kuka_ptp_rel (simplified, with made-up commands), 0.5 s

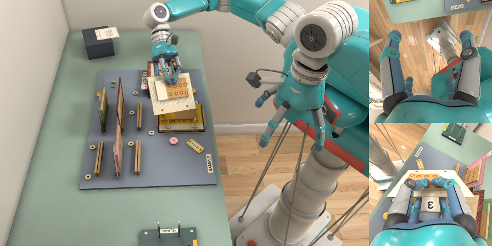R joints -34 72 33 107 128 -75 46, 296 -466 177, 32 72 -62, 67 -63 -39, 10, tips 0 -11 123, 12 0 123, 0 13 123, -13 0 123. L joints 117 25 -64 83 -64 103 -1, 352 -35 397, 0 0 -100, 0 -100 0, 126, tips 0 73 123, 73 0 123, 0 -73 123, -73 0 123. Torso joints 444. Base. Camera 802 143 883, -45 -48 -75, -75 66 3

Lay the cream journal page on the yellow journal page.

R: PTP_REL {A1 -10.25, A2 -14.13, A3 7.54, A4 1.62, A5 5.16, A6 0.86, A7 3.65}
R: GRIP(0.0)
L: PTP_REL {A1 0.00, A2 0.03, A3 0.01, A4 0.05, A5 0.01, A6 -0.01, A7 0.03}
